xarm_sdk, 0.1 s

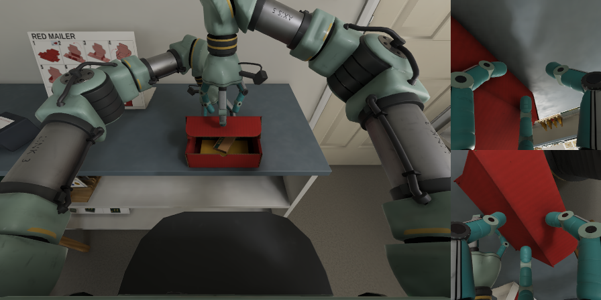R 485 7 988, -3 0 -100, -50 87 1, 60, tips 0 -38 146, 33 19 146, -33 19 147. L 621 13 861, 0 -31 -95, 100 0 -1, 59, tips 0 38 146, 33 -18 146, -32 -19 146. Base. Head 0 49. Camera 105 0 1270, 66 0 -75, 0 -100 0
right.set_servo_cartesian([485.0, 6.5, 987.8, 179.3, -1.6, -150.1])
right.set_gripper_position(357)
right.move_thumb(0.0, -37.9, 146.2)
right.move_index(32.6, 19.0, 146.4)
right.move_middle(-32.8, 18.9, 146.7)
left.set_servo_cartesian([620.7, 13.3, 860.8, -179.7, 18.0, 90.1])
left.set_gripper_position(354)
left.move_thumb(0.0, 38.0, 146.1)
left.move_index(32.6, -18.3, 146.2)
left.move_middle(-32.5, -18.7, 146.4)
base.move(0.0, 0.0, 0.0)
head.move(0.1, 48.6)

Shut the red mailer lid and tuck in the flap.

right.set_servo_cartesian([485.4, 5.8, 981.5, 179.3, -1.7, -150.1])
right.set_gripper_position(411)
right.move_thumb(0.0, -44.9, 146.2)
right.move_index(38.6, 22.0, 146.4)
right.move_middle(-38.8, 21.9, 146.7)
left.set_servo_cartesian([618.4, 12.4, 860.5, -179.7, 18.1, 90.2])
left.set_gripper_position(358)
left.move_index(33.1, -19.4, 145.9)
left.move_middle(-32.8, -18.9, 146.5)
base.move(0.0, -0.1, 0.0)
